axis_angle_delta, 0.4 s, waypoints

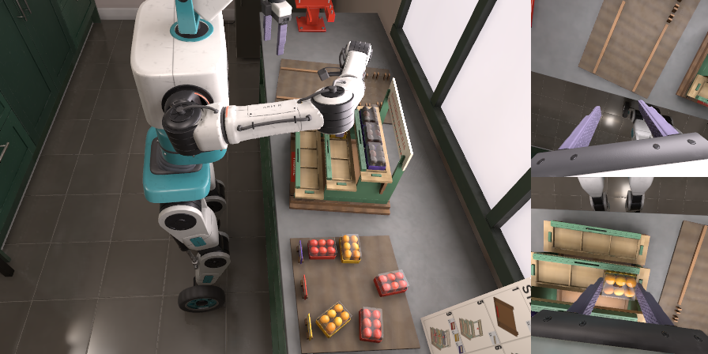R 494 -1 963, 0 0 -100, 18 98 0, 73. L 330 350 1029, 0 0 -100, 34 -94 0, 86. Base. Camera 117 -841 1816, 11 60 -79, 99 -13 4

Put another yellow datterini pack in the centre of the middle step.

right position: 0.0 0.0 0.2; gripper: 8.0
left position: 0.0 0.0 0.0
base: 0.0 0.0 0.0
